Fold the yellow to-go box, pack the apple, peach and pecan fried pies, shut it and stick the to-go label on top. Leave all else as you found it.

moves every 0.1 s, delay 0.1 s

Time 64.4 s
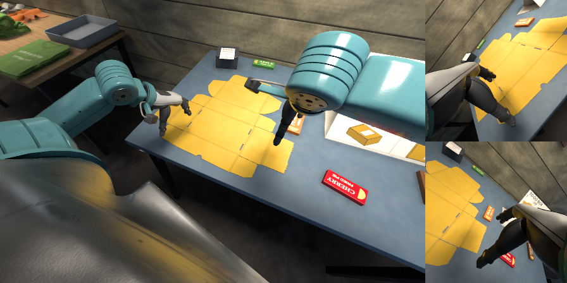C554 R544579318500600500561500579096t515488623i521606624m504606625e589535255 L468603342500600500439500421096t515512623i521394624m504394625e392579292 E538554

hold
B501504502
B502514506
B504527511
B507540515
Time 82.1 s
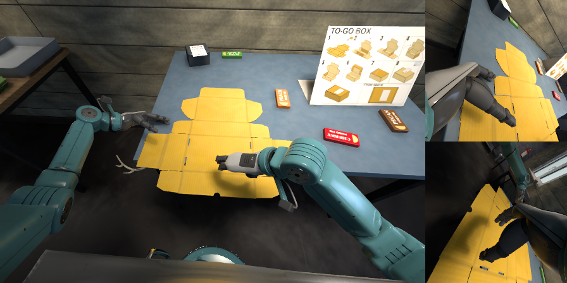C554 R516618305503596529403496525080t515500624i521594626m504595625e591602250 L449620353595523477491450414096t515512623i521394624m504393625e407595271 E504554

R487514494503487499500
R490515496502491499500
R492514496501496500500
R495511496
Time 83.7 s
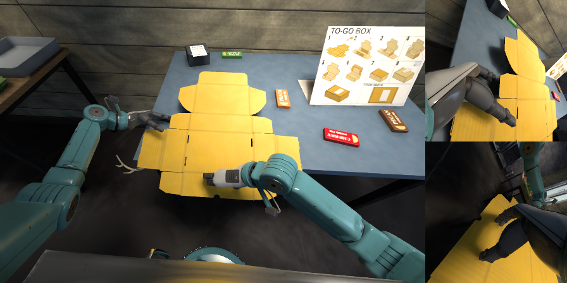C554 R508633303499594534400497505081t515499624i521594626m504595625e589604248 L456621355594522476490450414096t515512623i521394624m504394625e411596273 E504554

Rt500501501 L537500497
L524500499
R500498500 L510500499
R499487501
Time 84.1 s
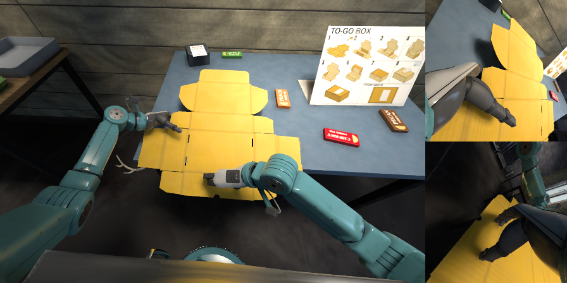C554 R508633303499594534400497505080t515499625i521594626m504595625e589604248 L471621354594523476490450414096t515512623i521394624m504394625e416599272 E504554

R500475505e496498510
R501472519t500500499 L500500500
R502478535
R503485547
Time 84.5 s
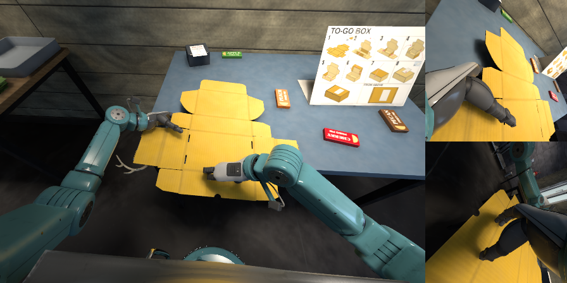C554 R508625307498594534400496505080t515500625i521594626m504595625e588603253 L471621354594522476490450414096t515512623i521394624m504394625e417599272 E504554

R504492552t500499500
R504496551 L500500500
R503499547
R502508533
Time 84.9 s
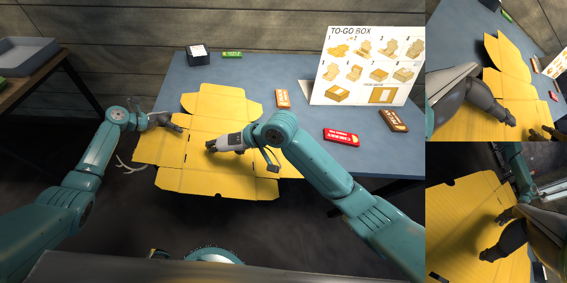C554 R509621327499594534400497505080t515499624i521594626m504595625e584597267 L471621354595522476490450414096t515512623i521394624m504394625e417599272 E504554

R501518519
R501521507
R501519502
R500517500
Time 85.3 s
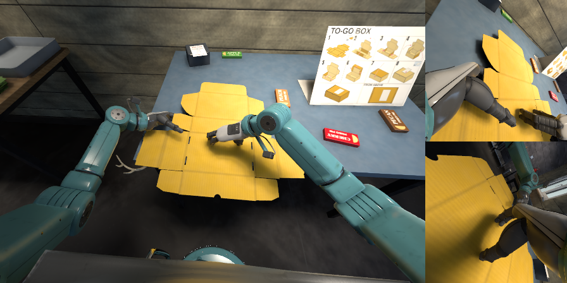C554 R510626337498594534400496505081t515499624i521595626m504595625e580595270 L471621354595522476490450414096t515512623i521394624m504394625e417599272 E504554

R500518499
R501516499 Li503503501
L501500501500500500500i503504502
Rt503504501i502500500 Li504505502
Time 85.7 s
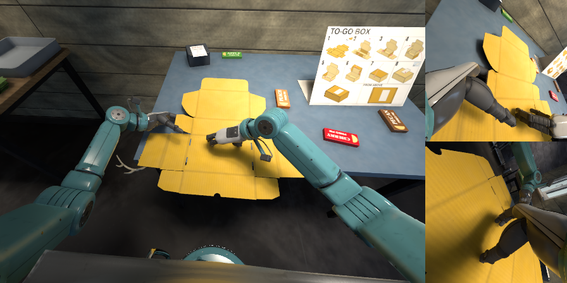C554 R509629338499594535400496505083t513497624i520594626m504595625e580596270 L471621354594523476490450414096t515512623i519391623m505394625e417599272 E504554

Rt504504501 Li504506502
R503513500t504505501 Li504506503
R505505499499500500500i502500500 Li504507503
R506496497499501500500t505505501 Lm498499499
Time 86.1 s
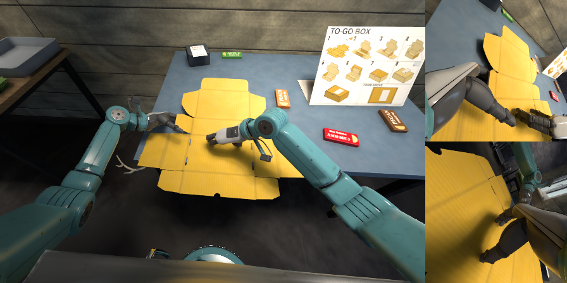C554 R509629338499594535400497506083t513497624i520594625m504595625e580596270 L471621354594523476491450414096t515512623i520392623m505394626e417599272 E504554

R503485490t505504501i502498500 L500499501m498498499
R500479480 Li502505502m498497499
R498484468t501500500
R496494458t498498499i499500500 Li500501500
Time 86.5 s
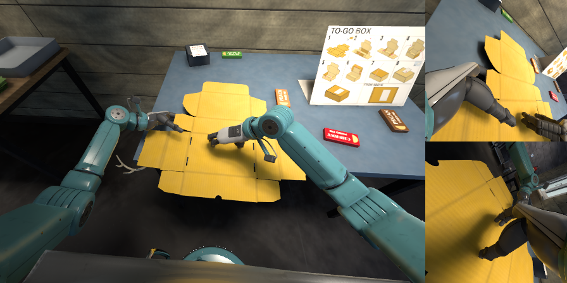C554 R511623333499594534400497507078t518502625i522594625m504595625e583596268 L471621354594523476490450414096t515512623i523398625m503394625e417599272 E504554

R496501452t497497499e509514473 Li500499499
R496503452e507513471 Li499497499
R496506457t499499500 Li499494498m500498500
R497509463 Li499493497
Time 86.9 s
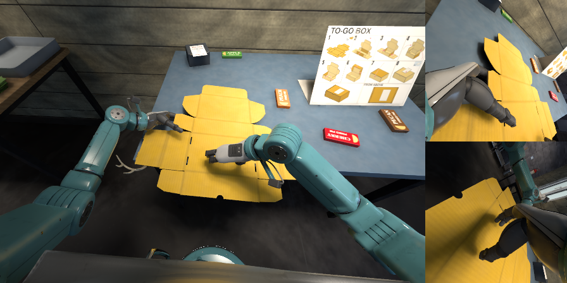C554 R509622314499594535400497507080t515500624i521594625m504595625e587601258 L471621354594523476490450414096t515512623i523401626m503394625e417599272 E504554

R498516475 Li500493498m500499500
R499521488 Li500493498
R500522497 Li500493498
R500518500 L501501500
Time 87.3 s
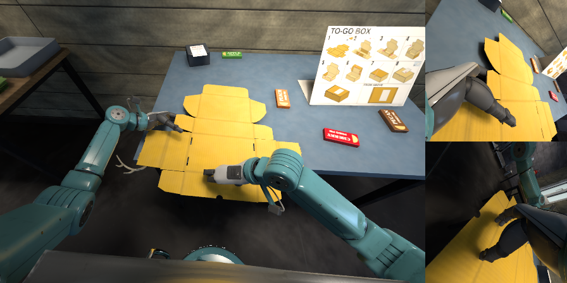C554 R508628303499594535400497507080t515499624i521594625m504595625e589604249 L471621354594523476490450414096t515512623i522395624m504393625e417599272 E504554

R500511500 L505501500500501500500
L509501500i500501500
L508500500i500501500
R500498500 L505500500499501500500i500501500
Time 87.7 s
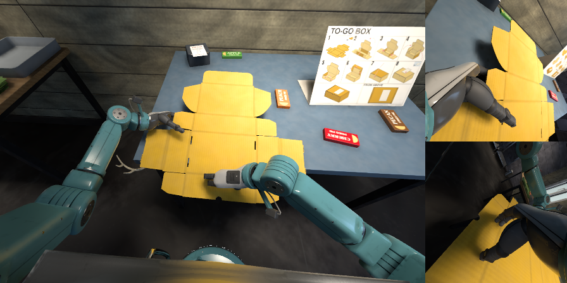C554 R508633303499594534400497507080t514499624i521594625m504595625e589604247 L473621354594523476490450414096t515512623i521393624m504393625e418599272 E504554

R500487501
R500476505 Lm500500501
R501473519
R503477535 Li500495498
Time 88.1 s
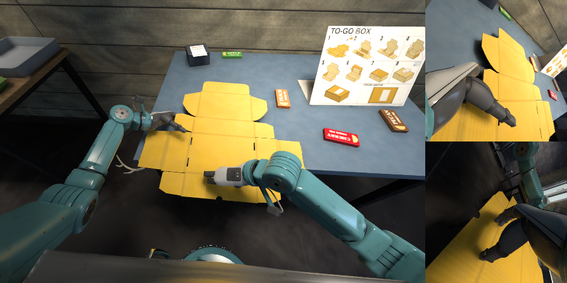C554 R508628304499594534400497507080t515499624i521594625m504595625e589603250 L474621354594522475489450414096t515512623i521398625m504393625e418599273 E504554

R504485548 Li500494498
R504492552 Li500493498
R504496551e487489528 Lm499500499
R504499546 Li501497499
